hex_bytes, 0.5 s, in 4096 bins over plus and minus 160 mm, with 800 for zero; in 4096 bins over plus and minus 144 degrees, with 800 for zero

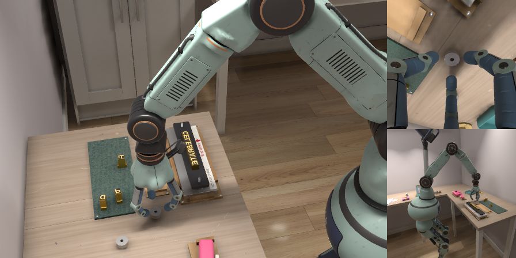R -90 881 763, 1 100 0, 31 -1 -95, 41, tips 0 -29 146, 25 14 147, -25 14 147. Base. Camera 922, 0 65 76, 100 0 0

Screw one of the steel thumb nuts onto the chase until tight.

8057FF909800800800B51800800800800800800800800800800800800
